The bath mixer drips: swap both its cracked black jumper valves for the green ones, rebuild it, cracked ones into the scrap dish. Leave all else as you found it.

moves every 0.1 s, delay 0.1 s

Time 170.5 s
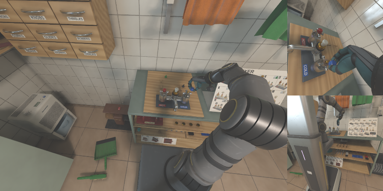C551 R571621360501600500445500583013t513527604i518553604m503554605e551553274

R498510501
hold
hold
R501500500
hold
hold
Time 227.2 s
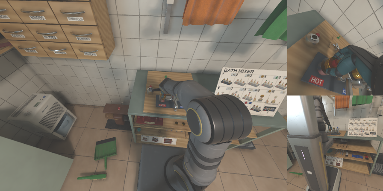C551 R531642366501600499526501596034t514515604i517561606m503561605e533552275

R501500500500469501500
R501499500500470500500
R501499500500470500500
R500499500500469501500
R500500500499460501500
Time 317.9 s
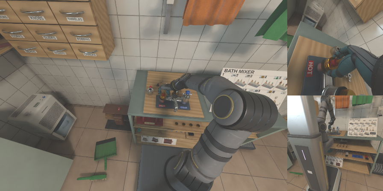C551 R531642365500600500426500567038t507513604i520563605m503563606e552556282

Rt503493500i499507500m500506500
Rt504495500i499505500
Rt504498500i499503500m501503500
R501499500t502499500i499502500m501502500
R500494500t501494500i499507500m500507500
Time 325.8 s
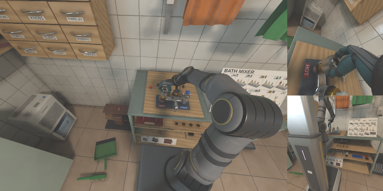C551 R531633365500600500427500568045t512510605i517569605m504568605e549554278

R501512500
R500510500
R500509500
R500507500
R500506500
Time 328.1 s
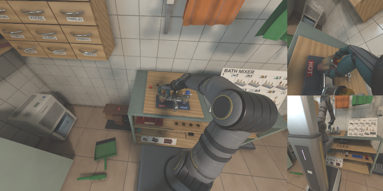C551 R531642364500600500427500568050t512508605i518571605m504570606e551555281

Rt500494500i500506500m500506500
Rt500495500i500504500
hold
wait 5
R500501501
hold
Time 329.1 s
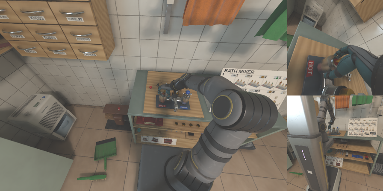C551 R531642364500600500427500568060t512503605i518575605m503576606e551555281

hold
hold
R501493500
R501485502500501500500
R504474508
R507469518500502500500
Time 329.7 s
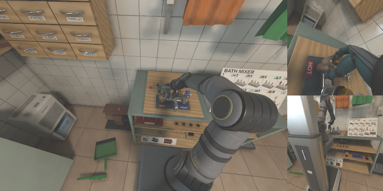C551 R531640365500600500427500568060t512503605i518575605m503576606e551555281

R513475534500502500500
R516486545500503500500
R513496537
hold
hold
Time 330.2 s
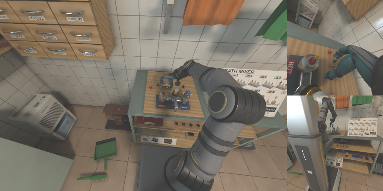C551 R536631378500600499429501571060t512503605i518576605m503576606e553559288

hold
hold
Rt500499500i499502500m500495499
Rt500495500i498507500m500480492
Rt500490499i496511499m501468477
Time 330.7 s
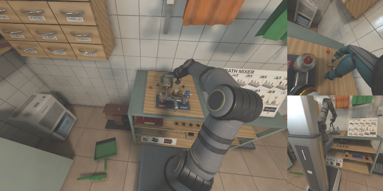C551 R537631379500600500430500571060t512502605i517577605m503573605e553559289

Rt500489498i496510498m501468466
Ri498506499m500481468
Ri498503499m500493483
Rt501498500i499501500m501498494
Rm501500496
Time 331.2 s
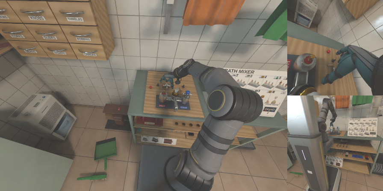C551 R537631379500600500430500571059t512490603i513589604m505537567e553559289

hold
R501499501t500508501i500497501m500500497
R502495504t500512501i500492501
R503492508t500512500i500489501
R506493518500501500500t500512500i500488500
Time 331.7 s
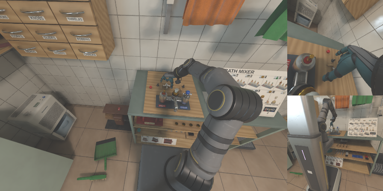C551 R537630380500600500430500571048t513499604i513583605m505536563e553560289

R510499529t500506500i500494500
R514510540500502501500t500505500i500494500
R516521545t500505500i500495500
R514532542501503500500t500513500i500487500m500500498
R512539536t500502500i500496500m500501500
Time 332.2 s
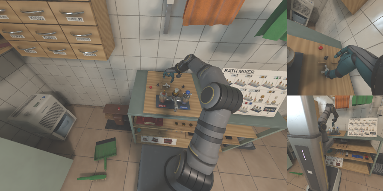C551 R542633395500600499431500572032t513509604i513571605m505536562e556569300

R508541525501503500500t500497500i500502500
R506538515m500500501
R503529507
R501520503
R500511500
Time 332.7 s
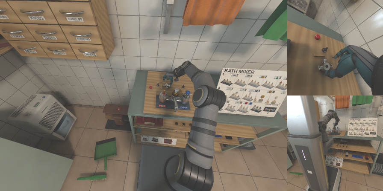C551 R545649404500600500433500574032t513509604i513570605m505537563e558582311

hold
hold
hold
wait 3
R501504500t500506500i500495500
R501509500
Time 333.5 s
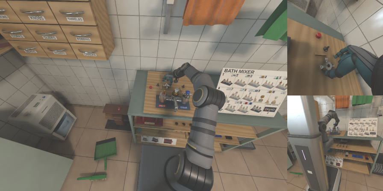C551 R545651404500600500433500574032t513509604i513570605m505537563e558583311

R501514499i500495500
R500515499t500504500i500495500
R500513499500501500500t500504500i500495500
R500509500i500495500
Rt500504500i500495500
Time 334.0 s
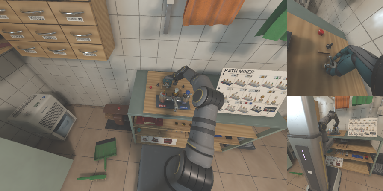C551 R545657403500600500433500575020t513516604i513562605m505537562e559585312

R501502500t500504500i500495500
Rt500504500i500495500
Rt499504500i499495500
Rt499504500i499497500
Rt500503499i500496499
Rt501509498i502491497m500500498
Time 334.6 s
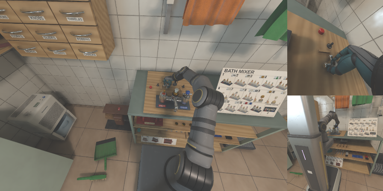C551 R545658404500600500434500575013t513521605i512556606m505537562e559586312

R500499500t501514496i502486495m500500497
R500493500t501514496
R500486499500501500500t500510498i501491498m500500497
R499474496500503500500
R497463492500505500500m500500497
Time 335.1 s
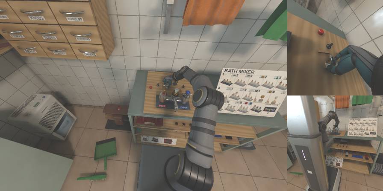C551 R545656403500600500434500575011t513522604i513554605m505537559e559585312

R495453484500507500500t501512497i502489497
R492449476500508500500t501513496i502487496m500500497
R489449467500508500500t502514496i502486496
R486453460500508500500m500500498
R484458455499508500500i502486495m500501498
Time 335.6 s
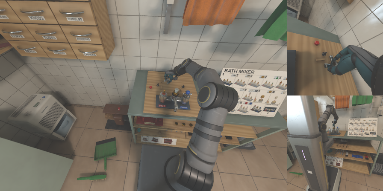C551 R542637396500600501442500582010t513523604i513554605m505537555e555569301

R483463451499508500500
R482470450499508500500
R482478450499508500500
R484489456499506501500
R488498465499505501500
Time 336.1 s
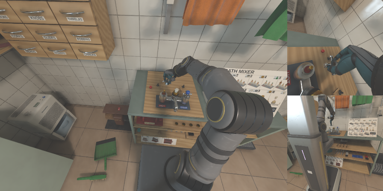C551 R535621375500600501453500588011t513522604i513554605m505538553e545553277

R493507479
R497511490499502500500
R499509498
hold
hold
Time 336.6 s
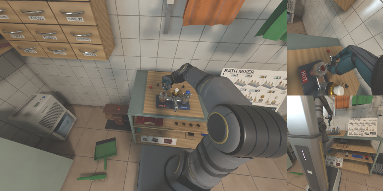C551 R531623365500600500458500591011t513522604i513554605m505538553e541550269

hold
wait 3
R500501500
R500503499499499500500
R500505499498496500500
R500505498498492500500
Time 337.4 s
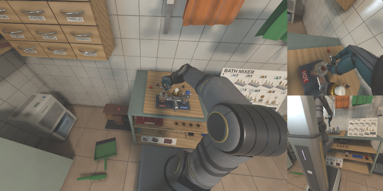C551 R531624365500600499457501590011t513522604i513554605m505538553e541551269

R500504499499488500500
R500503499499485500500
R501503500500486500500
R501504500500488500500
R501503500500492500500t500514496
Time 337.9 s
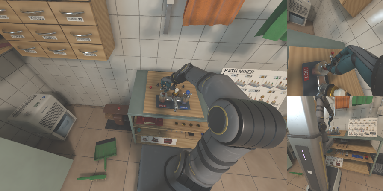C551 R531626364500600498441502581011t513522604i513554605m505538553e543551273

hold
hold
hold
R500503500
R500507500
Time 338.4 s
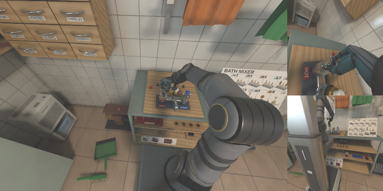C551 R531627364501600498437502577011t512523604i513554605m505538553e544552274

R500512500
R501513500
R501513500
R501510500
R500506500
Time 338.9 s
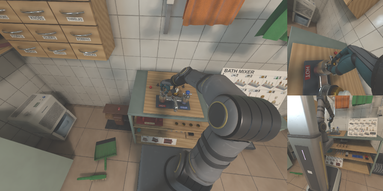C551 R531632364500600498437502577011t512523604i513554605m505538553e545552276

hold
hold
hold
R501500500t501507498i501493498
Rt501500500i500499500
Rt500499500i500501500
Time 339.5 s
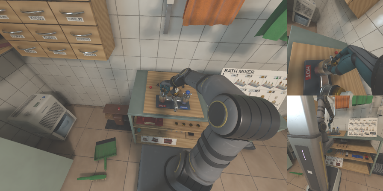C551 R531633364501600498437502577011t512522604i513554605m505538553e545553276

Rt500499500i500501500
Rt500498500i500502500
Rt500498500i500502500
Rt500492500i500509500m500499503
Rt500493500i500508500m500499506
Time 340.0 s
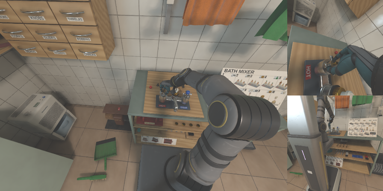C551 R531633364500600498437502577015t512520604i512557605m505538553e545553276

Rt500495500m500499506
Rm500500505
Rm500500504
hold
hold
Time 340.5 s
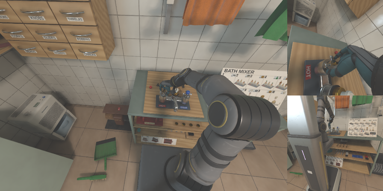C551 R531633364501600498437502577025t512513604i512565605m505536561e545553276

hold
R500494500
R500486501
R498476506500498500500
R496470509500497500500
R497477509
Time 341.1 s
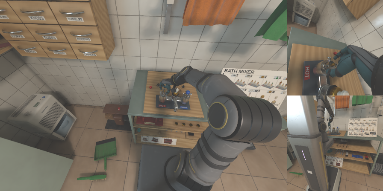C551 R530629365501600498436502577025t512513604i512565605m505536562e545552275

hold
R500497502
hold
hold
hold
Rt500498501i501504501m500500504
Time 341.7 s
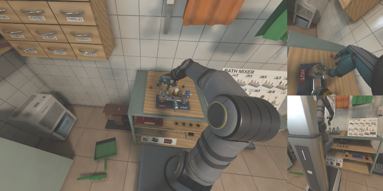C551 R529623367501600498435502576025t512513604i512565605m505536562e545552276

Rt500491501i502512501m499502517
Rt500483500i504519500m498519535
Rt500480498i504518498m498546537
Ri503512498m499545524
Rm500531508
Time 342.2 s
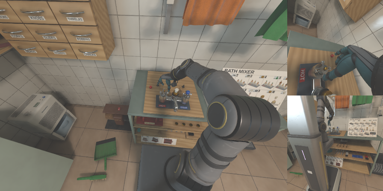C551 R529623367501600498435502576068t512495604i516586605m503565603e545552276

Rm500516500
Rm500508499
hold
hold
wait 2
R499496503500499500500t500508501i500493501m500496500
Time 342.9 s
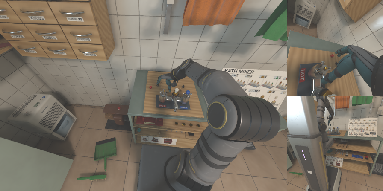C551 R529623367501600498435502576081t512490603i517589604m503589605e545552276

R496492509500498500500t500514501i500487501m500490500
R490492520500497501500t500515501i500485501m500488500
R485497532501496501500t500512500i500488500m500488500
R480507543501495501500t500512500i500488500m500488500
R477516550501494500500t500506500i500496500m500488500
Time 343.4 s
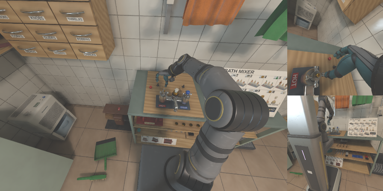C551 R526621375500600498432502573054t512507605i517572605m503575605e546554281

R476526551501494500500t500505500i501495500m500495500
R476534548501493500500m500495500
R479542542502494500500t501504500i500497500m501500500
R483547535502494501500t500501500m500498500
R489547524502495501500t500503500i500497500
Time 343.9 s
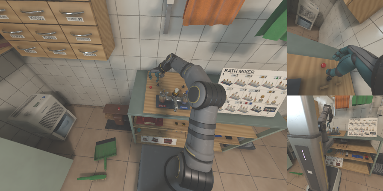C551 R515635396500600498425501566039t513514605i518565605m504566605e547569304

R494543515502495500500t500499500i500499500
R497533506t500499500i500501500m500499500
R499523502501498500500t500499500i500501500
R500512500
R501505500
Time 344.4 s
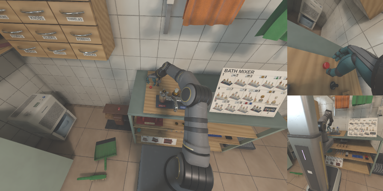C551 R513651401500600500421500561038t512514605i518564605m503565605e546581313

hold
hold
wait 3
R500504500
R499508500
R498513500
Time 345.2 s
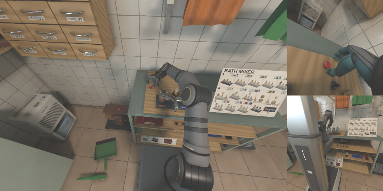C551 R513652401500600500421500561038t512514605i518564605m503565605e547582313

R498514500
R499512500
R500509500
hold
hold
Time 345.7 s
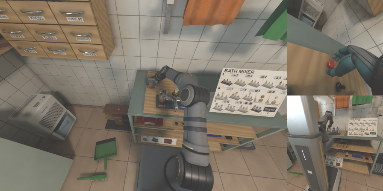C551 R512658401500600500421500561038t512514605i518564605m503565605e547584315

hold
Rt500503500i500497500m500497500
Rt500509500i500491500m500492500
Rt500512500i500488500m500488500
R501499500500499500500t500512500i500488500m500488500
Rt500504499i500497499m500499499
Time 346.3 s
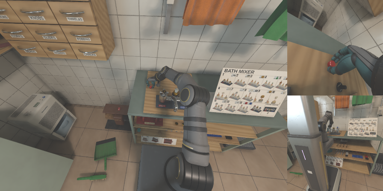C551 R512658401500600500421500561019t513523605i518555606m503555605e547585315

R501500500500500500500t501511496i499493497m500498498
Rt502521492i499487495m500496497
Rt503521492i499486495m500494498
Rt502517495i500487496
Rt502515495
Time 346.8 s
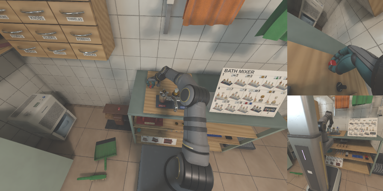C551 R512658401500600500421500561014t512527604i517554605m503553604e547585315

hold
R500498499
R500493499500501500500
R501486499
R503475497500503500500
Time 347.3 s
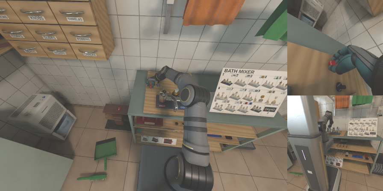C551 R512657401500600500421500561014t512526604i519553605m503553604e547584314

R505465492500504501500
R508455485500506501500
R512450477500506500500t503517494i498487495
R517450469500507500500t504520492i498485494m501495498
R520453463499507500500t504522491i499483493m501494498
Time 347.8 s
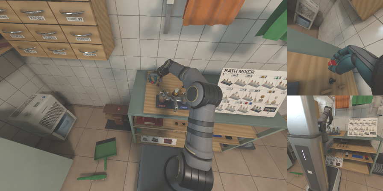C551 R515640395500600501426499567014t512526604i518553605m503553604e547573307

R523459458499507500500t504523490
R525464454499507500500
R526471452499506500500
R525478453499506500500
R522489460499505500500
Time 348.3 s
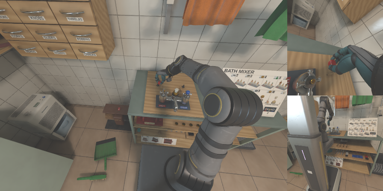C551 R525623376500600501434499575013t512527604i520553605m504553604e547556285

R518499468499504500500
R511508481
R506512491499501500500t504519493i497484494
R502509498t504515495i497487495m500496498
hold
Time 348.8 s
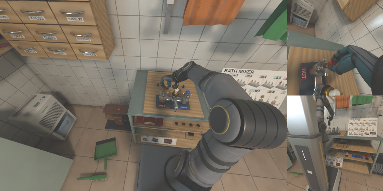C551 R531624365500600500437500578013t513527604i518553605m504553604e544551273

hold
Rm500497499
hold
hold
hold
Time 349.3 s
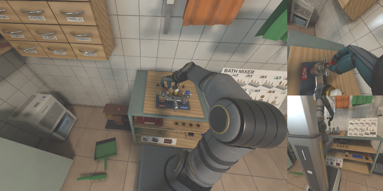C551 R531624365500600500437500578014t514526604i517553605m504552604e544551273

R501502500499500502500t501516495i500487496
R502504500497500505500
R503505501496496506500
R503505501495492507500
R502505501497487504500
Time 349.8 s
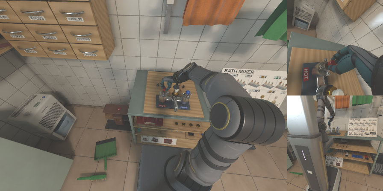C551 R531626365495600497435499576014t513526604i518553605m504552604e545552275

R501504501498484502500
R500504501500483501500
R500503501500485501500
R500502500500490500500
R500501500
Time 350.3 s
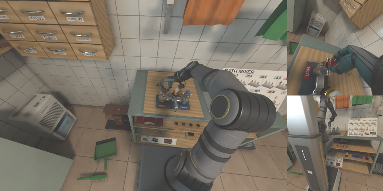C551 R532628365493599493420498559014t513526604i518553605m504552604e550555281

hold
hold
hold
R501503500
R501506500
R501508500
